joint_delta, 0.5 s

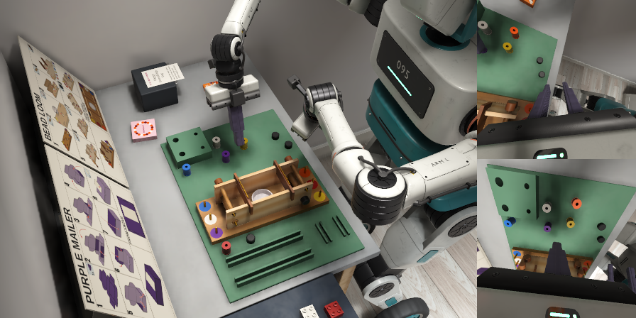R joints 105 47 -115 100 -68 62 -49, 467 -162 96, -2 32 -95, -100 -6 0, 0. L joints 93 10 -99 110 -84 55 -142, 279 -129 104, -17 -42 -89, -83 -42 36, 33. Torso joints 324. Base. Camera 758 681 1114, -20 -60 -78, -95 32 0

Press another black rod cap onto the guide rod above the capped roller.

L503421452450364472345500 B500500500
